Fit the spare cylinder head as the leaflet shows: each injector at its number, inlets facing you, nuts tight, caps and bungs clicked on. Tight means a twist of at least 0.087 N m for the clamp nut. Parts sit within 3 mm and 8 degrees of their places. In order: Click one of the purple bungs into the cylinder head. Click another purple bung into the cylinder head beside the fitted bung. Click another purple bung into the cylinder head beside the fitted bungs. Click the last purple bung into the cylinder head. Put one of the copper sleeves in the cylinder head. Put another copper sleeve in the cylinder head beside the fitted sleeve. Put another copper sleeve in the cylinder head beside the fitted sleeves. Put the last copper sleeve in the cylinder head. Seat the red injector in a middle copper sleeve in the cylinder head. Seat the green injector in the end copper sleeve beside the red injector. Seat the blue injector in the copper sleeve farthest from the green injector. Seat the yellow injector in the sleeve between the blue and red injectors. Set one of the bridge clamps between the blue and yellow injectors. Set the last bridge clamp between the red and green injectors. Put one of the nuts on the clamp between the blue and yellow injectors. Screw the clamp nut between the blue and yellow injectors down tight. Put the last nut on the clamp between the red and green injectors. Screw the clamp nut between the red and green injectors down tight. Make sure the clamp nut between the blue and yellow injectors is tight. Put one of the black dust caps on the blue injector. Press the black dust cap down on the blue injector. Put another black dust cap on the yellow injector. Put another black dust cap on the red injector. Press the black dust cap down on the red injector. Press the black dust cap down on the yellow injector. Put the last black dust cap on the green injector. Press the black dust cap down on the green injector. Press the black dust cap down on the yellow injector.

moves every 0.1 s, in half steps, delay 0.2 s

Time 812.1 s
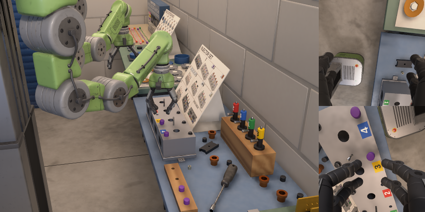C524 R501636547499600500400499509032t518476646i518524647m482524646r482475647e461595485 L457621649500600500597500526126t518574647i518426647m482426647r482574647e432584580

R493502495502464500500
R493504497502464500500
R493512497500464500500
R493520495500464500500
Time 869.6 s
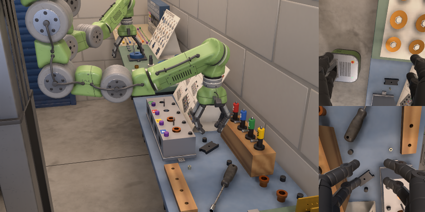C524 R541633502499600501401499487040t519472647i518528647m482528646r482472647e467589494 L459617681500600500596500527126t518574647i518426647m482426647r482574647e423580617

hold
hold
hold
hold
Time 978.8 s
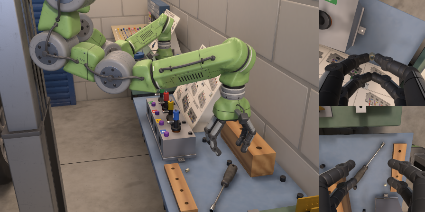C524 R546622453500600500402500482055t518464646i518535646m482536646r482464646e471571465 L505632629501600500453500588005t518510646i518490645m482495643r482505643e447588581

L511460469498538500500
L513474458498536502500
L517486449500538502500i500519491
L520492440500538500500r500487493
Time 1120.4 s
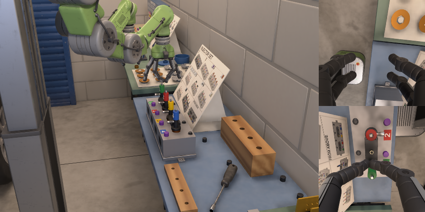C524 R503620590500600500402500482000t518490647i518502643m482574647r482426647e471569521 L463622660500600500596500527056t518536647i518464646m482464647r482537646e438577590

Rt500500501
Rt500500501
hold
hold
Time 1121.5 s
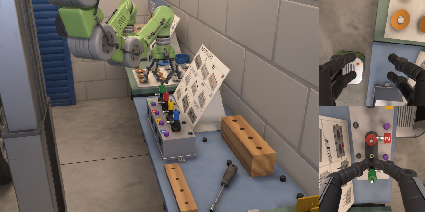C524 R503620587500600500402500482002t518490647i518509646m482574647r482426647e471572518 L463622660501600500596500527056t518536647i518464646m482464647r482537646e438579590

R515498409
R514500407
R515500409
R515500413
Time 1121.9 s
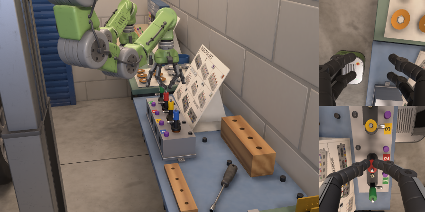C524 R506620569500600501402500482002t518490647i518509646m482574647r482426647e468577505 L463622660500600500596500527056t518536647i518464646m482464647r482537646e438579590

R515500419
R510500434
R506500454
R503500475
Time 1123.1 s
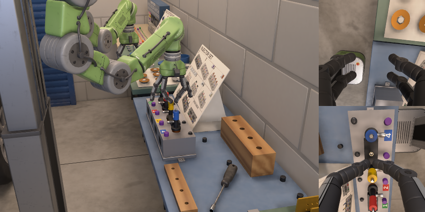C524 R511627546500600500402500482002t518490647i518509646m482574647r482426647e463584488 L463622660500600500596500527056t518536647i518464646m482464647r482537646e438579590

R486540493500428498500
R488532492502444500500
R495526495
R499516496
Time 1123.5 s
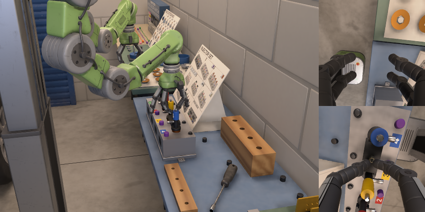C524 R509637545500600499413499450002t518490647i518509646m482574647r482426647e461586486 L463622660500600500596500527056t518536647i518464646m482464647r482537646e438579590

R499512496500500500500t500501499
Rt500504498i500497500
Rt500505497i500495499
Ri500493499
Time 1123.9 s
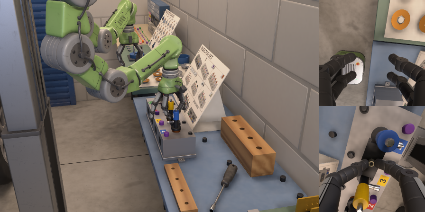C524 R509639545500600500415500447007t518489647i518512647m482574647r482426647e461587486 L463622660500600500596500527056t518536647i518464646m482464647r482537646e438579590

Rt501506497i500492498
Rt501511497i500489497
Rt501515496i500485495
Rt500519495i500484494
Rt499521492i500484493
Rt499522490
Rt499522487
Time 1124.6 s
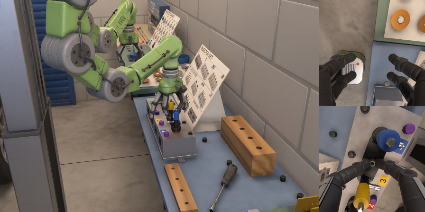C524 R510639545500600500415500447004t519491648i518512648m482574647r482426647e461587486 L463622660500600500596500527056t518536647i518464646m482464647r482537646e438579590

hold
hold
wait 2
R497502497500522500500
R500502498500540500500
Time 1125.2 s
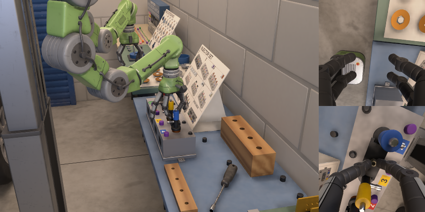C524 R510639546500600500416500446004t518494647i518514648m482574647r482426647e461587486 L463622660500600500596500527056t518536647i518464646m482464647r482537646e438579590

R500502498500548502500
R500502498500550502500
R500502498500550500500
R500502498500550500500
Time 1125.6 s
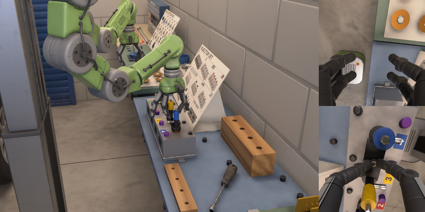C524 R511639546500600500405500470004t517493647i518514648m482574647r482426647e462587487 L463622660500600500596500527056t518536647i518464646m482464647r482537646e438579590

R499502496500550502500
R501502496500550502500
R500502492500550500500
R500500490500548500500
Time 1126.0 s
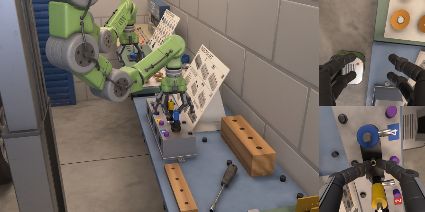C524 R513639546500600500400500505003t516494647i518513648m482574647r482426647e463588488 L463622661500600500596500527056t518536647i518464646m482464647r482537646e438579590

R496494491500532500500
R492484493500510500500
R489474494500480500500t504499499
R484466493498456500500t506493501
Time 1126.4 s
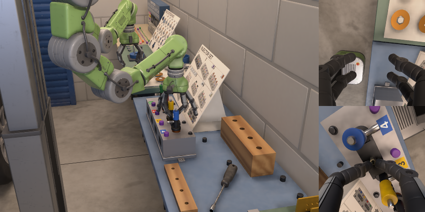C524 R514639546500600500405500530001t516495646i518512648m482574647r482426647e463588488 L463622661500600500596500527056t518536647i518464646m482464647r482537646e438579590

R487452495500448500500t504491503
R491442498500452500500t500499501
R494436499498462502500
R496436501498470502500
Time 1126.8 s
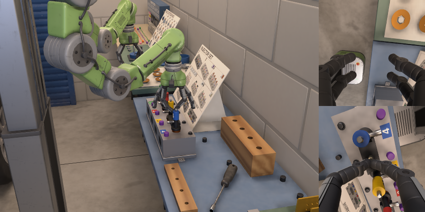C524 R512632545500600500400500504000t521491646i518504645m482574647r482426647e463586488 L463622660501600500596500527056t518536647i518464646m482464647r482537646e438579590

R498458500500484500500
R498486498500494500500
R497498497
hold
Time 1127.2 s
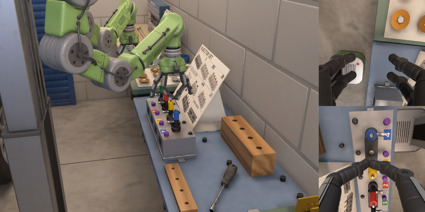C524 R511620546500600500402500482000t519490647i518503644m482574647r482426647e464580489 L463622661500600500596500527056t518536647i518464646m482464647r482537646e438579590

hold
hold
Rt499481500i500526502m500495500r500506500
Rm500489500r500511500
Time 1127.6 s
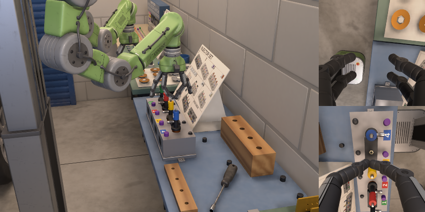C524 R511620546500600500402500482000t519490647i518503644m482574647r482426647e464580489 L463622660500600500596500527056t518536647i518464646m482464647r482537646e438579590

R508498498500496500500m500489500r500511500
R526498498500488500500m500490499r500510499
R545498498500480500500m500490499r500510499
R559500499500474500500i500502500m500489499r500510499
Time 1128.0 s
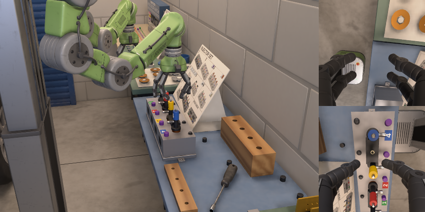C524 R513620546500600500403499478039t518472647i518527646m482561647r482438647e465579490 L463622660500600500596500527056t518536647i518464646m482464647r482537646e438579590

R560500501502470500500m500488500r500511500
R551498499502468498500m500487500r500512500
R545498498502466498500m500487500r500513500
R543500499500468498500m500488500r500512500
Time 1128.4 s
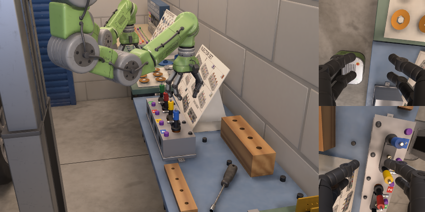C524 R524620546499600500408499460041t518471647i518529646m482549646r482450646e471577493 L463622660500600500596500527056t518536647i518464646m482464647r482537646e438579590

R545510498500468498500m500488500r500512500
R541522499502468498500m500489500r500512500
R533532499502468500500t500505498i500492498m500494499r500506499
R520532498502466500500t500499500i500500501m500499500r500501500
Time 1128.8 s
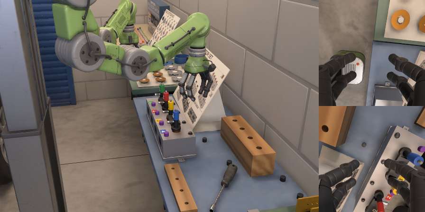C524 R534622547500600499421499439041t518471647i518529646m482535646r482464647e477574496 L463622660500600500596500527056t518536647i518464646m482464647r482537646e438579590

R508536498502466498500t500499500i500500501m500499500r500501500
R500542498502466498500i500504501m500498501r500503501
R497548497500466498500
R497556497500464500500r500502500
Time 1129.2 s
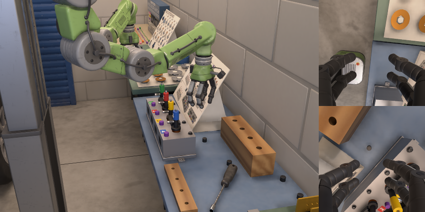C524 R538630547500600500438499421040t518472646i518527647m482531646r482468646e480575497 L463622660500600500596500527056t518536647i518464646m482464647r482537646e438579590

R498560498502464500500
R500562498502464498500
R500562498502464498500
R498560498502464500500
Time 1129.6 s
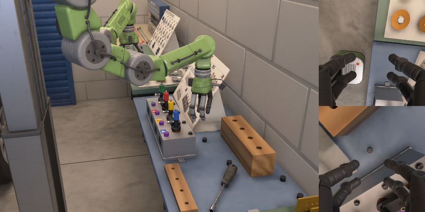C524 R538644547500600499464499407041t518471646i518529647m482529647r482471647e480579497 L463622660500600500596500527056t518536647i518464646m482464647r482537646e438579590

R497556497502468500500
R497548497502472498500
R500530498502480498500
R498512498
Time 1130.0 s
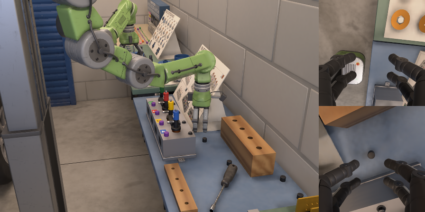C524 R538655547500600499486499401042t518471646i518529647m482529647r482471646e480581497 L463622660500600500596500527056t518536647i518464646m482464647r482537646e438579590

hold
hold
hold
R497524497t500505500i500494500m500494500r500505500e502518502
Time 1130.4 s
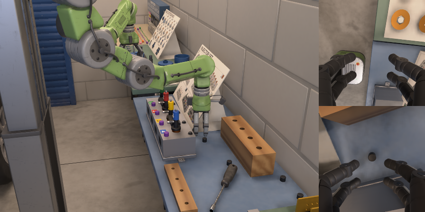C524 R538658547500600500492500400042t518471646i518529647m482529647r482471646e480581497 L463622660500600500596500527056t518536647i518464646m482464647r482537646e438579590

R497546497t500511500i500488500m500488500r500511500
R495548497t500512500i500488500m500487500r500512500
R500534500t500512500i500487500m500487500r500512500
R498522498500500500500t500505500i500494500m500494500r500511500
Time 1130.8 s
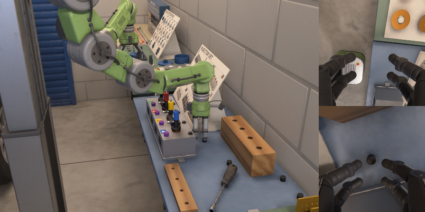C524 R538665547500600500492500400023t518481647i518520647m482520647r482479647e481584498 L463622660500600500596500527056t518536647i518464646m482464647r482537646e438580590

Rt500505500i500494500m500494500r500505500
R497500497t500501499i500497499m500498499r500501499
Rt500505498i500492497m500494497r500504498
Rt500508496i500488495m500490495r500508496
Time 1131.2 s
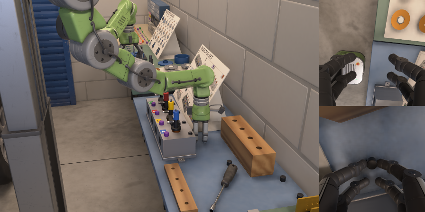C524 R538668547500600500492500400014t518485647i518516647m482512647r482488646e481584499 L463622660500600500596500527056t518536647i518464646m482464647r482537646e438580590

Ri500489496
Rt500508497m500495498
R498496498
R498480498
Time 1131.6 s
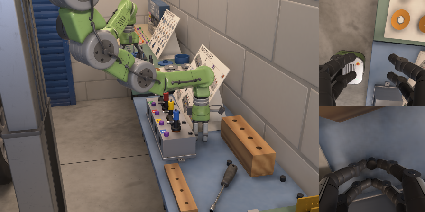C524 R538668547500600500492500400012t518486646i518514646m482505644r482492644e481584498 L463622660500600500596500527056t518536647i518464646m482464647r482537646e438580590

R500462498
R497440497
R497422497
R498410498
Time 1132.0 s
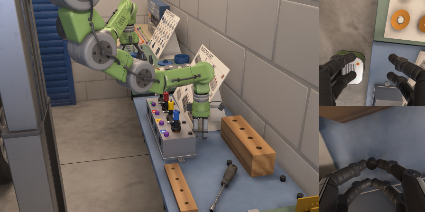C524 R538660547500600500492500400012t518486646i518515647m482506644r482492644e480584497 L463622660500600500596500527056t518536647i518464646m482464647r482537646e438580590

R500406498
R500406498
R500406498
R495406497
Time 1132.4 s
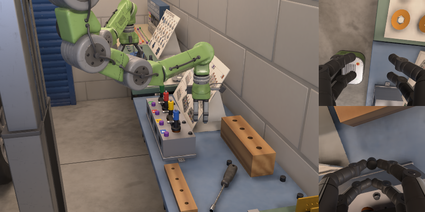C524 R538644546501600500492500400012t518486646i518515647m482506644r482492644e479581496 L463622660500600500596500527056t518536647i518464646m482464647r482537646e438580590

R486410493
R460430478
R433452464
R416476453
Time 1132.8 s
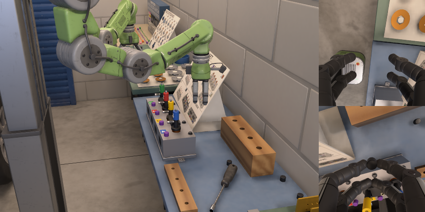C524 R536625546501600500492501400012t518486646i518515647m482506644r482492644e478576496 L463622660500600500596500527056t518536647i518464646m482464647r482537646e438580590

R409490451
R414498454
R423502458
R442502468
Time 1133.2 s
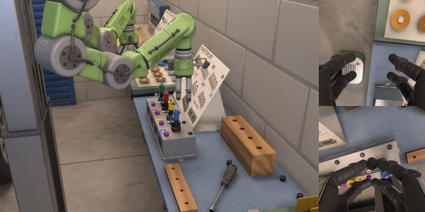C524 R516620535501600501492501400012t518486646i518515647m482506644r482492644e462577483 L463622660500600500596500527056t518536647i518464646m482464647r482537646e438580590

R458502477
R477500487
hold
hold
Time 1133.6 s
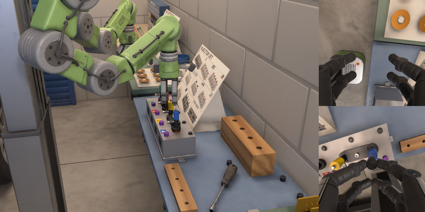C524 R507620531501600500492500400012t518486646i518515647m482506644r482492644e456578478 L463622660500600500596500527056t518536647i518464646m482464647r482537646e438580591

hold
R503506497
R508512498
R508514498
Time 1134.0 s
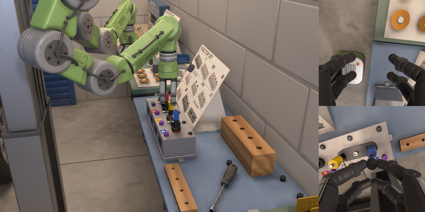C524 R507620531500600500492500400012t518486646i518515647m482506644r482492644e455578478 L463622660500600500596500527056t518536647i518464646m482464647r482537646e438580590

R505514497
R502512498
R497512497
R497510497
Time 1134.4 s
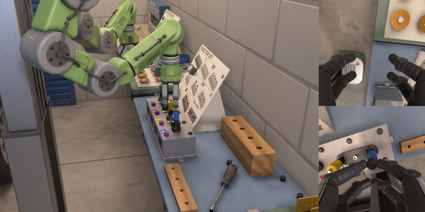C524 R509624531500600499492499400012t518486646i518515647m482506644r482492644e456580478 L463622660500600500596500527056t518536647i518464646m482464647r482537646e438580590

R497510497
R500508498
R500508498
R497506497
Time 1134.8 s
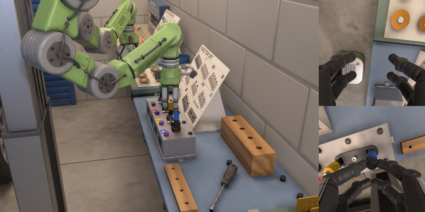C524 R509626531500600500492500400012t518486646i518515647m482506644r482492644e456581478 L463622660500600500596500527056t518536647i518464646m482464647r482537646e438580590

R497504497
hold
hold
Rt500505498i500492497m500498499r500502499
